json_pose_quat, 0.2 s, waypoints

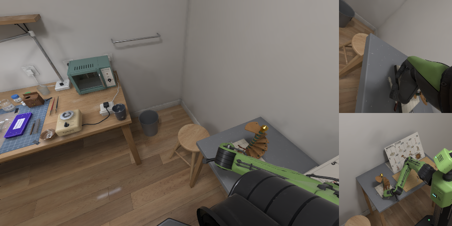R 260 -443 17, -26 -27 -93, 73 -68 -1, 8, tips 17 31 106, 18 64 108, 6 43 74, -10 40 66. Base. Head -29 46. Camera 121 -38 675, 61 -33 -72, -48 -88 0
{"arm": {"position": [0.260, -0.443, 0.017], "rotation": [0.075, 0.899, 0.393, -0.178], "gripper": 0.008, "thumb": [0.017, 0.031, 0.106], "index": [0.018, 0.064, 0.108], "middle": [0.006, 0.043, 0.074], "ring": [-0.010, 0.040, 0.066]}, "base": [0.000, 0.000, 0.000], "head": [-0.499, 0.801]}

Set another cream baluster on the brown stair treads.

{"arm": {"position": [0.260, -0.443, 0.003], "rotation": [0.074, 0.899, 0.393, -0.178], "middle": [0.007, 0.043, 0.074]}}
